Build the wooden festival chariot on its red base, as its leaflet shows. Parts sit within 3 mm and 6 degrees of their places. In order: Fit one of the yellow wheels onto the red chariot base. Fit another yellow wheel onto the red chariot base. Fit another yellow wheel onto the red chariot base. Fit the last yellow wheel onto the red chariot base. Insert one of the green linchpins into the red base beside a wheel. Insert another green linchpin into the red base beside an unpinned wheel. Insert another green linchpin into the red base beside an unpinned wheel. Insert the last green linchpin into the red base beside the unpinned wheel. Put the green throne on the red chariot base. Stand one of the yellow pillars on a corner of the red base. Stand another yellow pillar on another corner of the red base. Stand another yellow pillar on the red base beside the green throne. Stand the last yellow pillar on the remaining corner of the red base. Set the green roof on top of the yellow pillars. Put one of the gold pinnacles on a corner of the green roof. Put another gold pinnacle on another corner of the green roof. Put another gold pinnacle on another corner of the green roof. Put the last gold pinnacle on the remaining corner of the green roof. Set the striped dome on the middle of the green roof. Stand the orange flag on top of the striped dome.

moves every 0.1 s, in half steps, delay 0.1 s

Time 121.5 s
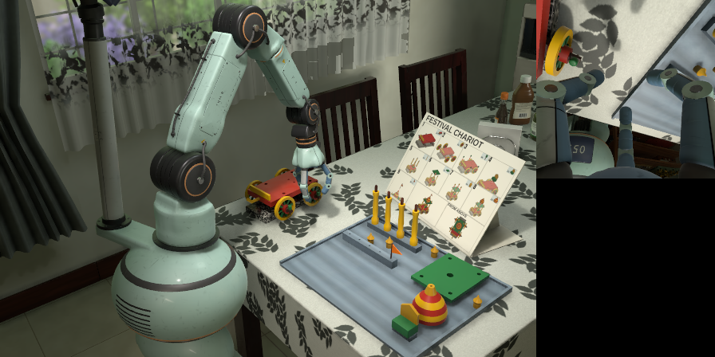C528 R523709608507599492562489422058t500463647i532518647m468519647e481577581

R528498429
R534500414499502502500
R540500395501502503500
R543498388504502502500
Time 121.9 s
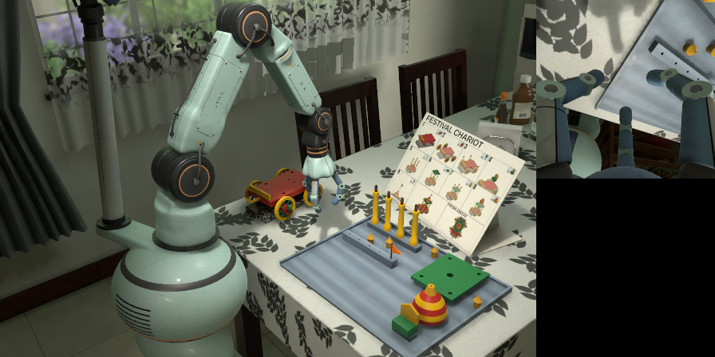C528 R531709589506600493561491422058t500463647i532518647m468519647e484575572

R541496391
R535498411499500502500
R528500427499500502500
R528500429500500500500
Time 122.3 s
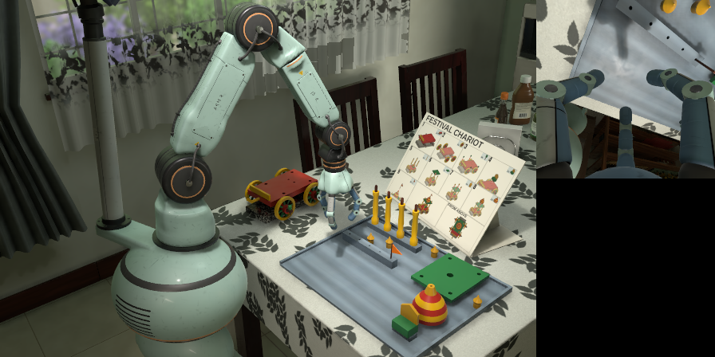C528 R538709569504600494561493421058t500463647i532518647m468519647e489574563

R531498422502500501500
R537500407
R540502395501502503500
R540504393
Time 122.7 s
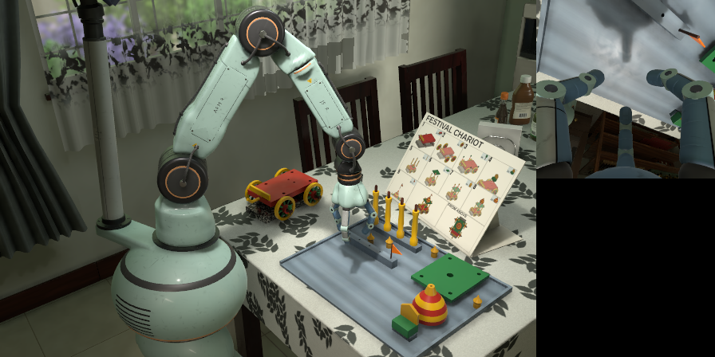C528 R546708549503600496561495421058t500463647i532518647m468519647e494576554

R541506391502502501500
R540506395
R540506395502500501500
R539508397501500503500
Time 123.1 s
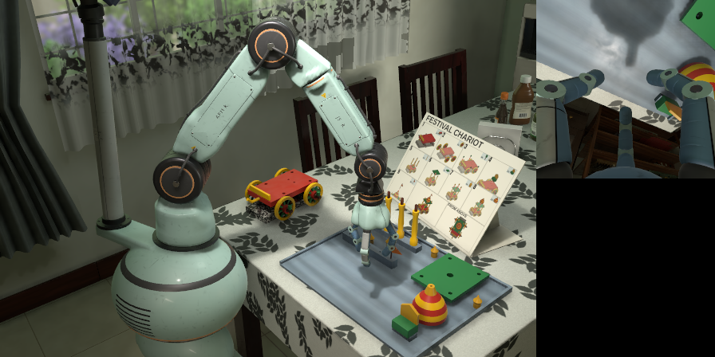C528 R555710525502600499560498420058t500463647i532518647m468519647e501580541

R539508397
R541508396500502500500
R539508401502502501500
R532514414
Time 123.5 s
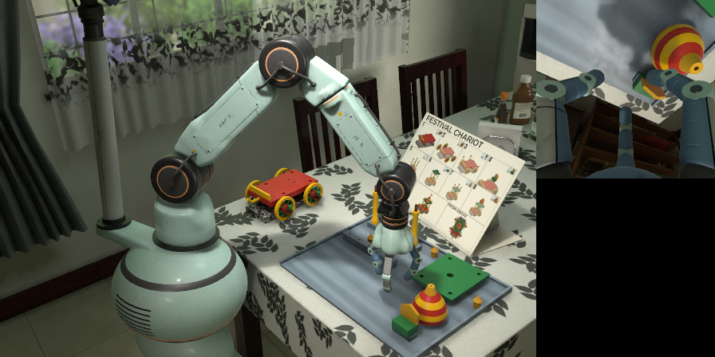C528 R564711503500600500560500420058t500463647i532518647m468519647e508587528

R525520435500500500500
R515524465
R505524487
R501516498
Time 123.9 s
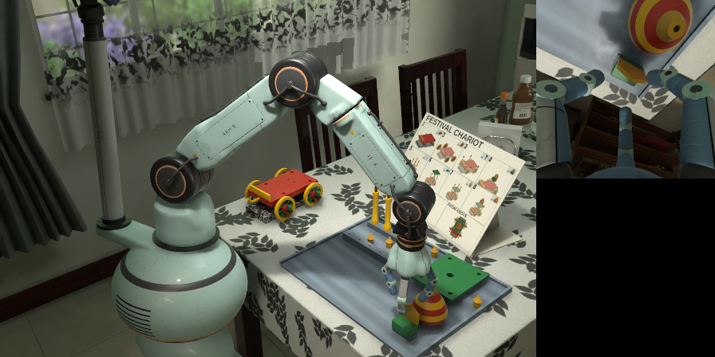C528 R567716493500600500560500420058t500463647i532518647m468519647e512594522

R500506500
hold
hold
R500510500
R498520499499500502500
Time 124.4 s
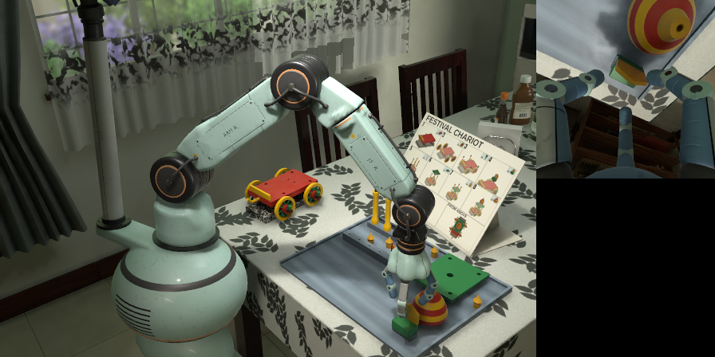C528 R567717493500600500560500420058t500463647i532518647m468519647e513594522

R498534499
R498544499
R498548499
R500544500
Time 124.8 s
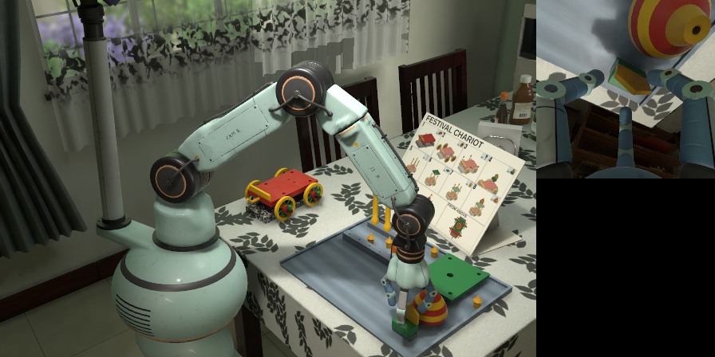C528 R567725493499600500560500420058t500463647i532518647m468519647e516600521

R500536500
R500526500
R500514500
hold
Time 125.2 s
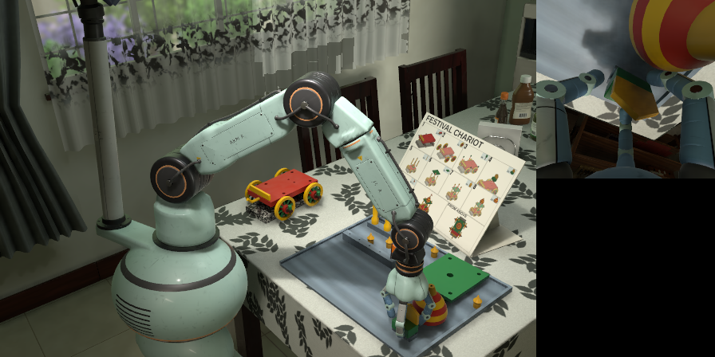C528 R567732493499600500560500420058t500463647i531519647m468519647e518603520

hold
Rt500505500i496497500m505497500
hold
Rt500505500
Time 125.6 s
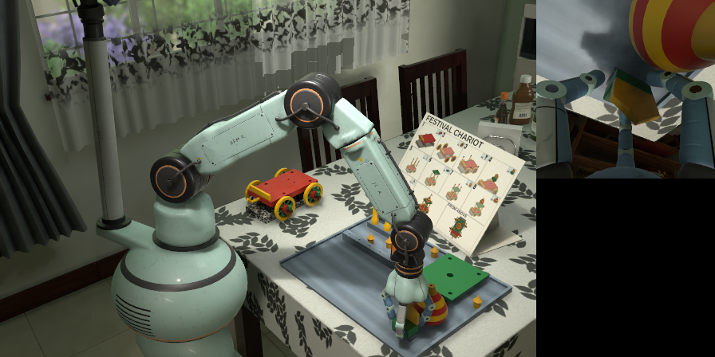C528 R567732493499600500560500420051t500466647i529517647m471517647e518603520

Rt500505500i496497500m505497500
Rt500505500i496497500m505497500
Rt500505500i496497500
Rt500505500i496498500m505497500
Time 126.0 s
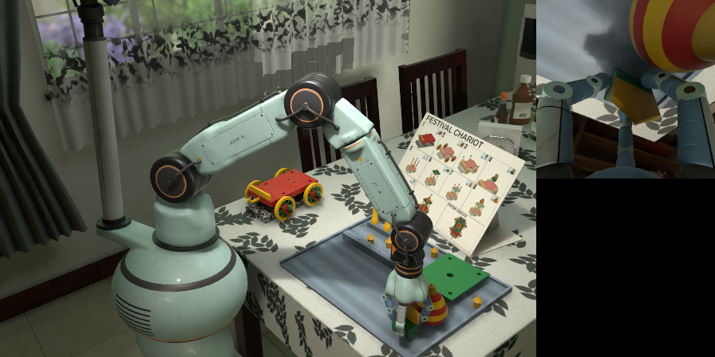C528 R567732493499600500560500420041t500472647i525514647m475514647e518603520

Rt500501500i498499500m503499499
Rt500504498i494497497m507496497
Rt500504498i492496497m508496496
R500498500m508496497
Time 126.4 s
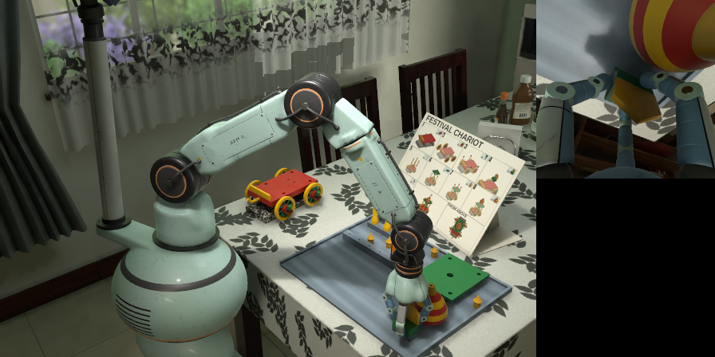C528 R567732493499600500560500420038t500473646i524513646m476513647e518603520

R500488500i493497498
R500476500m507497498
R500470500
R500474500
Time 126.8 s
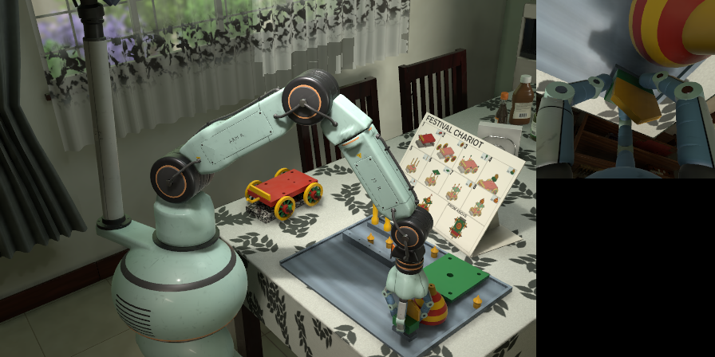C528 R567728493500600500560500420038t500473646i524513646m476513646e517601520

R500484500
hold
hold
hold
R495498513
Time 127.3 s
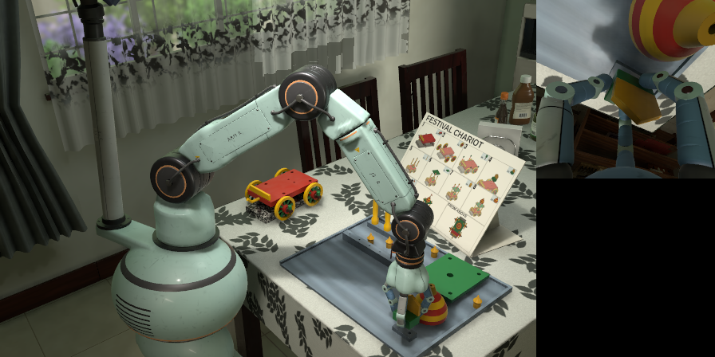C528 R567726493499600500560500420038t500473646i524513646m476513646e516599521

R489494530
R481490555
R471486579
R461482603
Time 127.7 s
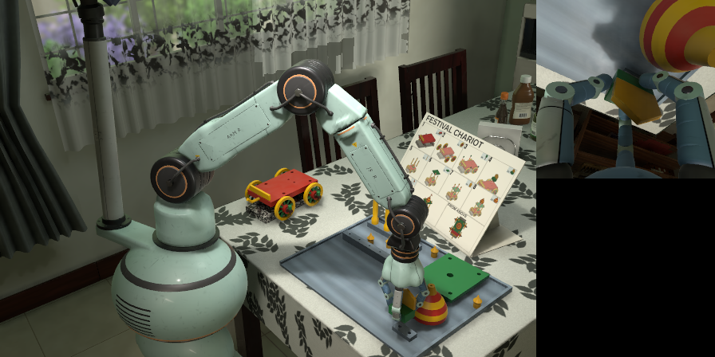C528 R564725502500600500560500420038t500473646i524513646m476513646e514594528

R457478619
R454478624500498500500
R454480626502498501500i493498498m508498498
R454480626
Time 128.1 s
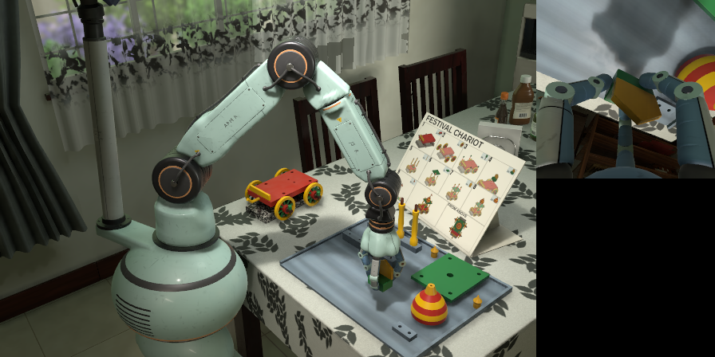C528 R554720528500600499560499420038t500473646i524513646m476513646e507585544

R455480622
R461484609
R468488593502498501500
R473492575
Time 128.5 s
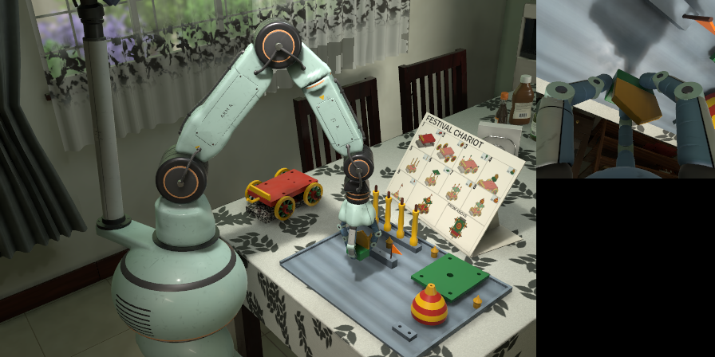C528 R545717553500600500560500420038t500474646i524513646m476514647e499580556

R476492568
R471490579t500503499i493498498m507498498
R466488596t500501499i494499498m506498498
R462486606t500502500
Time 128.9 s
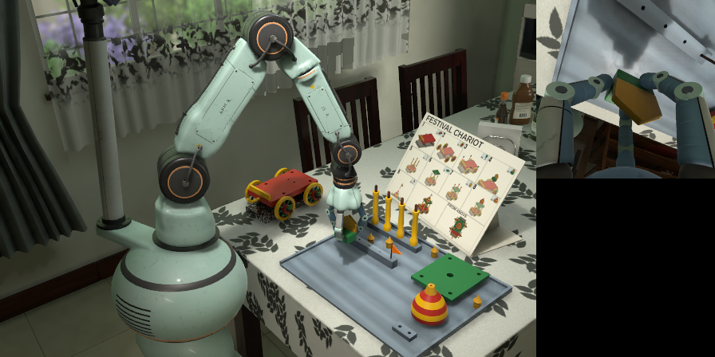C528 R539715570500600500561500421038t500474646i524514646m476514647e493578565

R462488606i493498498m507498498
R470490587t500503499
R474492572502498501500t500504498i492498497m508497497
R475492570
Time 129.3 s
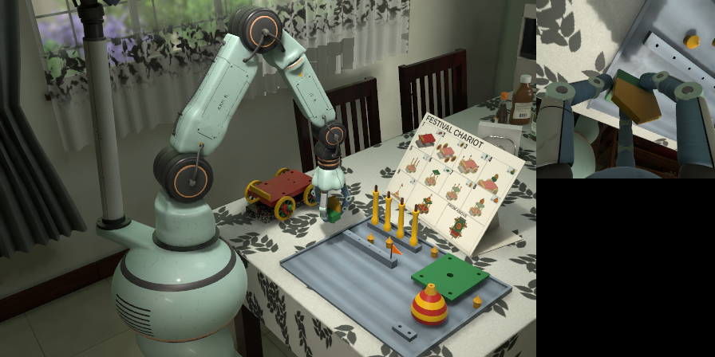C528 R531712591500600500561500421038t500474646i524514646m476514647e488577573

R471492579t500503499
R466490596503500499500
R461490607
R461492609
